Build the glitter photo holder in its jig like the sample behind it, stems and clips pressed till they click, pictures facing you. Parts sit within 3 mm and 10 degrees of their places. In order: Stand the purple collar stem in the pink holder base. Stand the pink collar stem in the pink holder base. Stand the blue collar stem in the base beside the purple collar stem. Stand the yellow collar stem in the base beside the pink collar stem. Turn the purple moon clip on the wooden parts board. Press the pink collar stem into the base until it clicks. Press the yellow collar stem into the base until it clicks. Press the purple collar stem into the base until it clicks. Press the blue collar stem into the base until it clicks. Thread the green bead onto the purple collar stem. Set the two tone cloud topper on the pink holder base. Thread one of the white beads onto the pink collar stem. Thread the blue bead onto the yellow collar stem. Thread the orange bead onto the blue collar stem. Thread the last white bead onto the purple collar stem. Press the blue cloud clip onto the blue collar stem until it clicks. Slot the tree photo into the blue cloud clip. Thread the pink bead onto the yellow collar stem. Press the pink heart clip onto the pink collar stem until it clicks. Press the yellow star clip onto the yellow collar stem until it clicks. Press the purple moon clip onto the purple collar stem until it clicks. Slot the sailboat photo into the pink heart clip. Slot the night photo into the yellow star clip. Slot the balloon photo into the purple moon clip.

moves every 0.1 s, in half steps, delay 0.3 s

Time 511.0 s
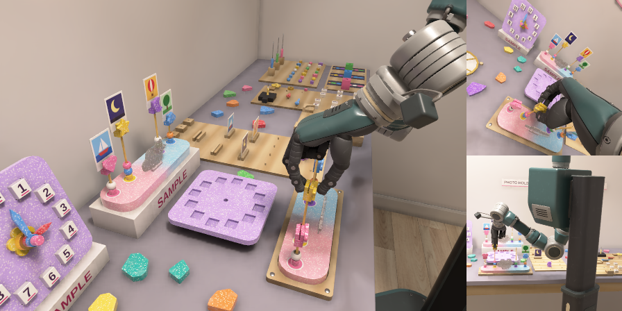C531 R528571345495600499406496534016t515529625i524561626m507561626r490541563l479540557e582566404

R502488498t500496500i500507500m500507500r500499501l500500501e515502481
R504474497t500498500r500500502l500500502e524502465
R505458503e534500451
R511454527500502500500r500500502e549504455
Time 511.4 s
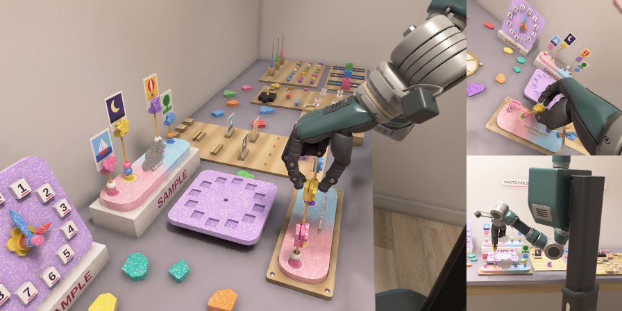C531 R528570346495600499406496534020t515528625i524562626m507562626r490541563l479540557e583566403

R516458556500506500500e554506472
R521474586502508500500i500499500l500499501e555514501
R522488604502510500500e549518526
R524500612502510502500e543520547
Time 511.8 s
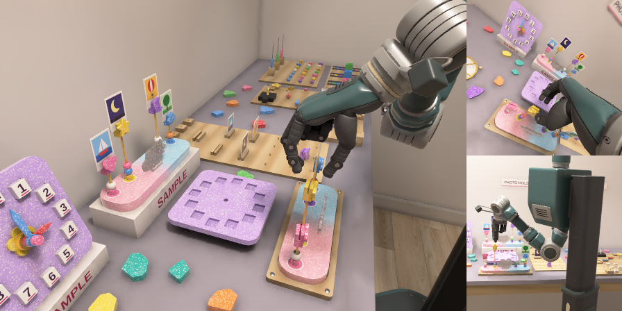C531 R529562348495600498406496534029t515525625i524569626m507569626r490541565l478540559e590567395

R523508610502510502500e537520562
R525516607502510500500e534518577
R525520605502510500500e537514585
R525526605502508500500e550510587
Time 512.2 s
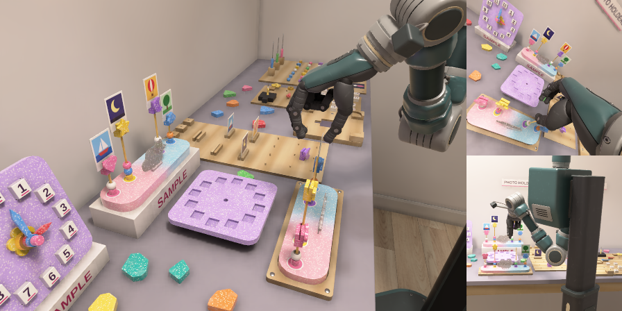C531 R533559368495600499409496540028t515525625i524568626m507569626r491540566l478539560e601570399

R524534601502508500500e555504596
R523542597500510500500e566496596
R521550594500510500500e578486588
R521560586502508500500e583478589
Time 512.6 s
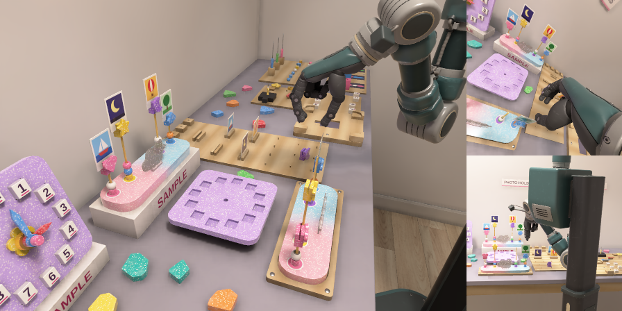C531 R537563391496600500411496546028t515525625i524568626m507569626r491540566l478539560e609573416

R519568574502506500500e579470581
R514568554502506500500e567472557
R508560535
R505550517500504502500
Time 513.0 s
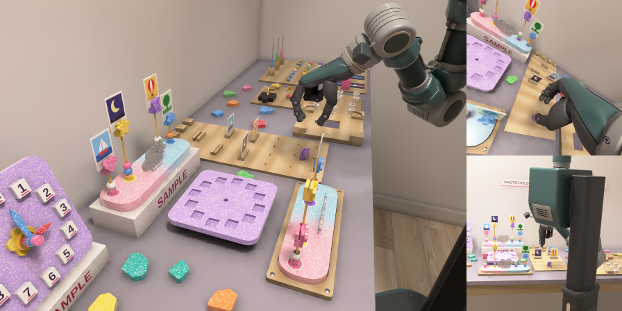C531 R541574411496600500415497552028t515525625i524568626m507569626r491540566l478539560e625571435

R501538508
R500528502
R500520500
hold
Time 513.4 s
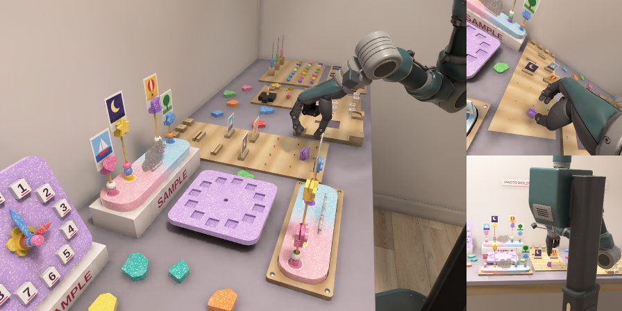C531 R543586420496600501416497554028t515525625i524568626m507569626r491540566l478539560e636566443

hold
R502500498
hold
hold
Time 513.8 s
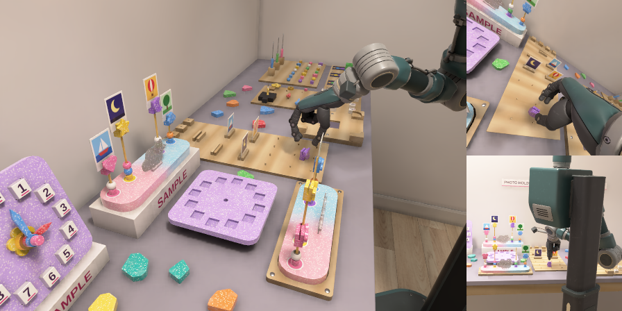C531 R543591421496600501417496555028t515525625i524568626m507569626r491540566l478539560e638565444

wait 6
R500498498
hold
R500500498
hold
R502502498
R502514498500502500500
R502528500500506498500
R502538500
R500540500
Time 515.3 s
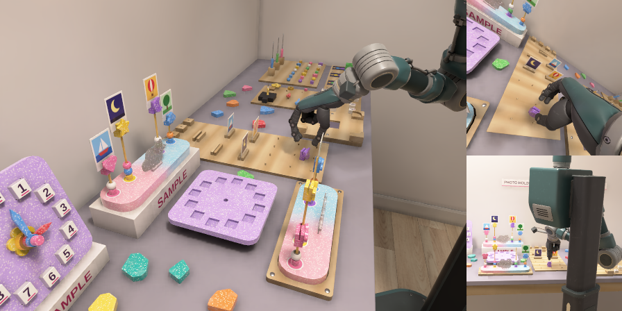C531 R543592421496600501417496555028t515525625i524568626m507569626r491540566l478539560e638565444

R500530500e505496507
R500516500e501498506
R502506498e501500504
R502502498
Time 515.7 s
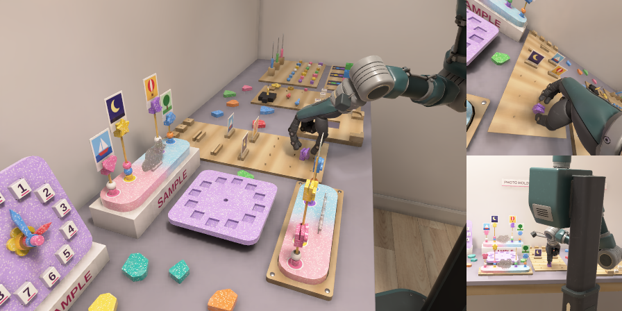C531 R544598421497600500418497558028t515525625i524568626m507569626r491540566l478539560e640565442

hold
hold
Rt500506500i500493500m500494500
hold
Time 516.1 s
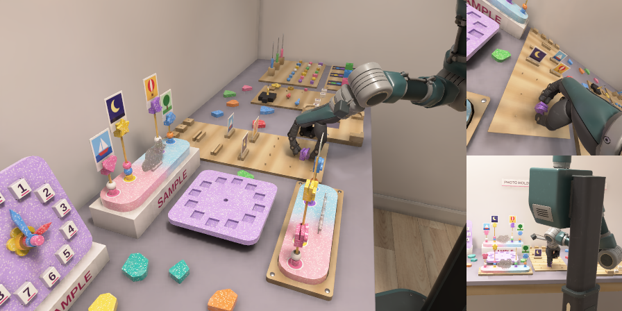C531 R544601421497600500418497558028t515525625i524568626m507569626r491540566l478539560e640565443

Rt500506500i500493500m500494500
Rt500506500i500496500m500494500
Rt501512497i499493498m499495498r500500499l501501499
Rt502523491i498488495m499490495r500500497l501501497
Rt503524490i498487495m499490494
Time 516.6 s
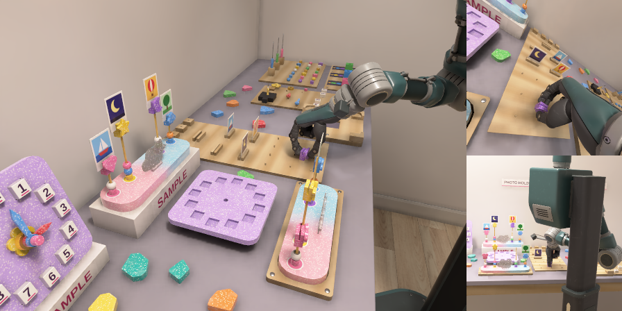C531 R544601421497600500418497557016t515530625i524561626m507562626r491540566l478539560e640565443

Rt503519493i498490496m500492496r500500497l501500497
Rt503520492i498489496m500491496r499500497l500500498
Rt503524490i497487495m499490495l500500498
Rm499489495r500500497l500500498
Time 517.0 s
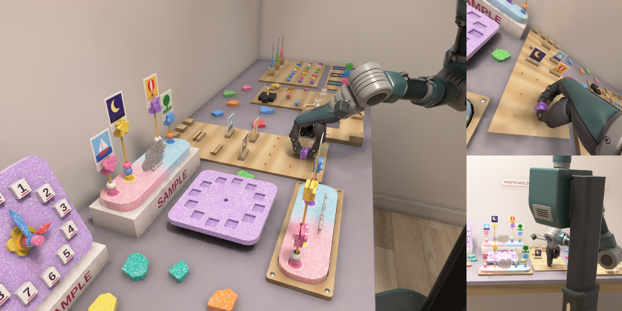C531 R544601421497600500418497557012t515533624i524560626m506561625r491540563l479540557e640565443

R502496498t503526490i497486495l500501498
R502488498t504528488i498485494m500488494r500501497l500501498
R500476498l500501498
R500462498t504527489r500501498l500501498
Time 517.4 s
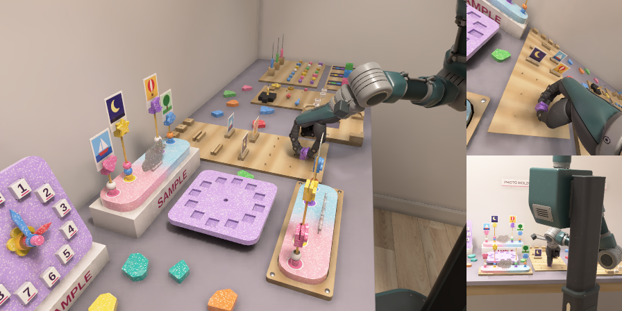C531 R544601421497600500418497557012t515533624i523560625m506561625r490540560l479540554e640565443

R499446492t504526490i497486495m499488495r500501498
R499428484500496500500
R496416466500494500500t504524490i497487495m499490495r499501499e453516488
R495412446502490500500t503522491i498487495r499502499e434522473
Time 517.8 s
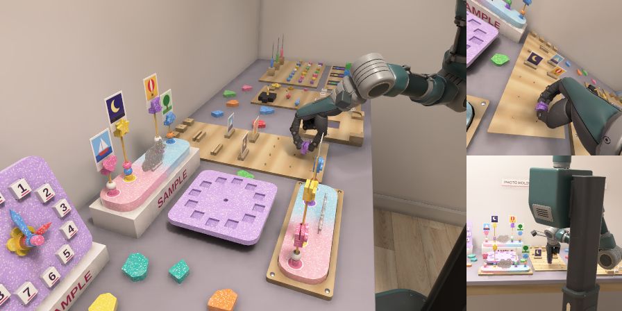C531 R543595421496600500418497558012t514533624i524559625m507561625r490541557l478541552e639566443

R491416428502488500500t503521492i498488495m499490496e419528453
R489422417500488500500r500501500e410526439
R488430409500488500500t503523491i497488495m499490496e408520429
R489440402500486500500t504524490i498487495m499489495e414512418
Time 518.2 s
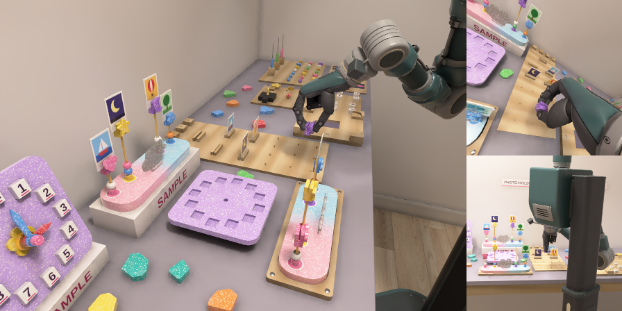C531 R542578413496600501415496553012t515533624i524560625m507561625r490543556l478542551e630569439

R488454399500486500500t504525490i498486495e438506401
R488466395500486500500t504526489m499488494e463498395
R491484402498486500500e474494423
R492504420498488500500e475496472
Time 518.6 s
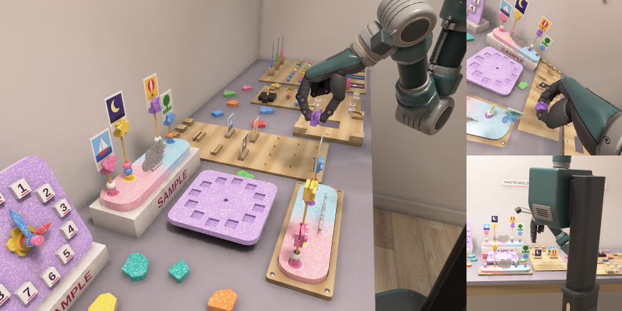C531 R540563393495600501411496544012t515533624i524560625m507561625r490543556l478542551e612573424

R495522448500492500500t504526490e477498508
R499530470500496500500e492500522
R501530484e511502516
R503524493498498500500t503524490m499489495e523504504
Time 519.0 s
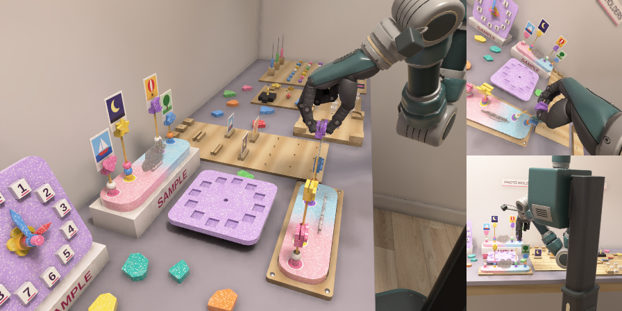C531 R537561375496600500407496536012t515533624i524560625m507561625r490543556l478542551e604572409

R504514497t503524491e522504498
Rt503523491i497487495m499490496e512502498
hold
hold
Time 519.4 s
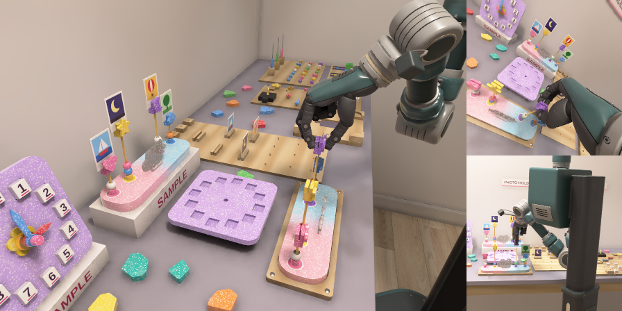C531 R537567372496600500406496535012t515533624i524560625m507561625r490543556l478542551e605573411

R502500498
hold
hold
hold
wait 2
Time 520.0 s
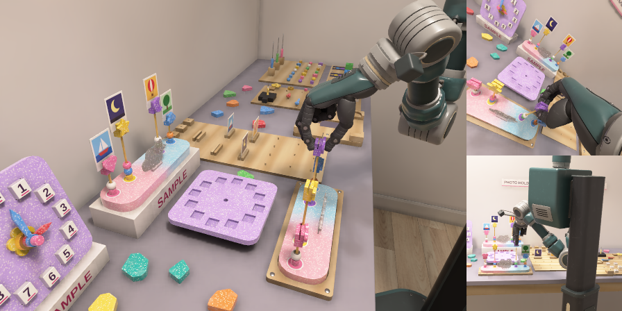C531 R537567372495600499406496535012t515533624i524560625m506561625r490543556l478542551e607573411

hold
R504498499
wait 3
R504504499500502502500
R506508499500506502500
R506508499
R504506497
R502506498
R502506500
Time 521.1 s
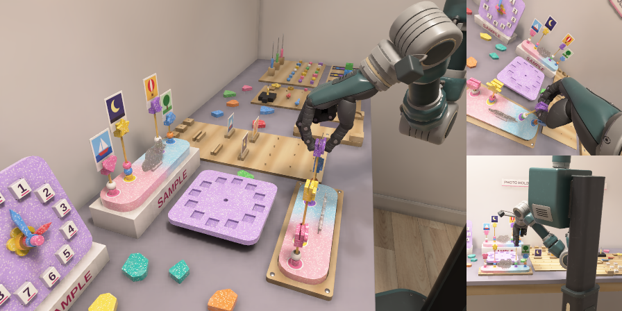C531 R537568372495600500407495536012t515533624i524560625m506561625r490543556l478542551e607573411

R504506499
R504506499
hold
hold
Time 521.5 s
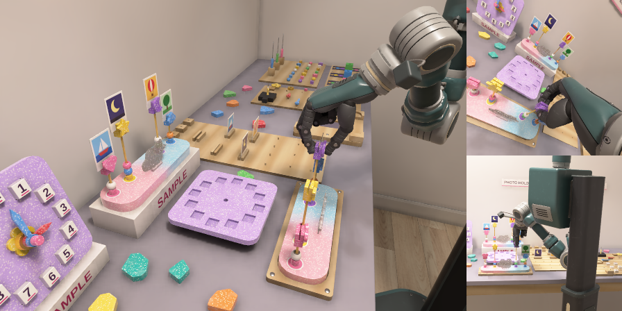C531 R537570372495600500407495537012t515533624i524560625m506561625r490543556l478542551e608573412

R502500498
hold
hold
R502502500
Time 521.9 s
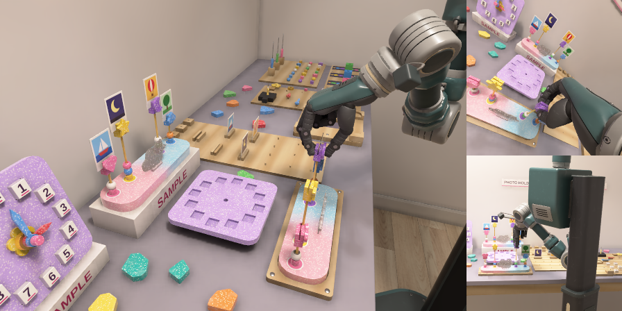C531 R538571372495600500407495537012t515533624i524560625m506561625r490543556l478542551e609573412

R502508500
R504514497
R504516497
R504518499
R502526500t503524491i498486495m499489495
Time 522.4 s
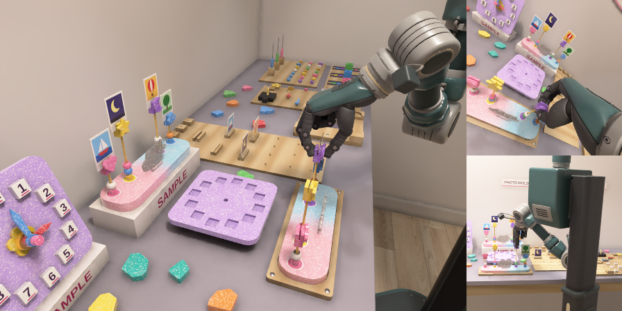C531 R537571372495600499407495537012t515533624i524560625m506561625r490543556l478542551e610573413

R502530500t503526489m499488495
R502534500t504529487i497485494m499487494
R502534500t504530486i497484493
R502534500t505533485i497482493m500485494
